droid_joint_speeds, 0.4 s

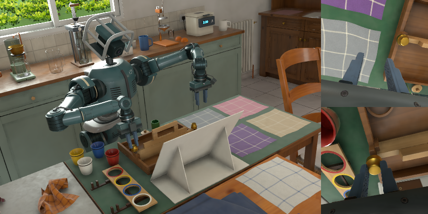R joints 92 55 -89 125 -99 90 -97, 405 -207 111, 19 -4 -98, 22 97 0, 22. L joints 113 46 -104 96 -74 92 -146, 477 226 190, 0 0 -100, -25 -97 0, 39. Torso joints 303. Base. Camera 1496 -1046 901, -66 63 -41, 71 69 -9

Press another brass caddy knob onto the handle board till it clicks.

[-0.02, 0.00, -0.01, 0.01, -0.03, -0.02, 0.01, 1.00, 0.00, 0.00, 0.00, 0.00, 0.00, 0.00, 0.00, 0.64, 0.000, 0.000, 0.000, 0.000]
